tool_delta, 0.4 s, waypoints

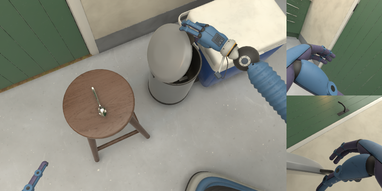R 177 840 515, -52 61 59, -63 -74 22, 68, tips 14 0 143, 24 82 142, 6 83 142, -9 31 70. L -329 661 14, -7 29 96, 100 3 6, 116, tips 15 27 139, 23 -111 142, 6 -111 142, -11 -111 137. Camera 1395, 0 95 30, 100 0 0

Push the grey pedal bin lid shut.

R465427522506483529501t500500500i500500500m500500500r500500500 L500500500500500500500
